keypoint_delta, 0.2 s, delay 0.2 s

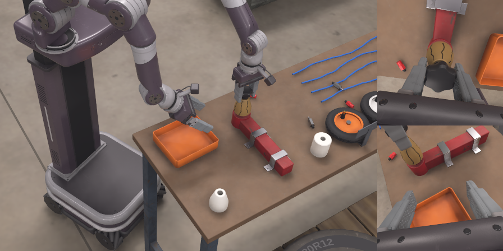R 107 1319 1200, 73 66 18, 24 0 -97, 86. L 246 1323 1309, 0 100 0, -86 0 -51, 45. Base. Camera 1461, 3 75 66, 100 -5 0

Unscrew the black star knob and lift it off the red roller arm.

R500500500 L501496499483500502513501500 B500500500
